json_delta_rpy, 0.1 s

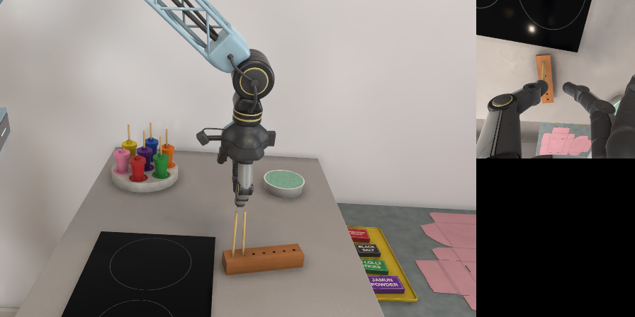R 717 -193 199, 1 8 -100, 13 99 8, 25, tips 0 -25 176, 30 123 158, 0 23 178, -30 124 157. Camera 452 -1009 687, 27 86 -43, 96 -27 7

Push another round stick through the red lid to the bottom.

{"arm": {"position": {"x": 2.9, "y": -6.4, "z": -2.4}, "grip": 0.17}}
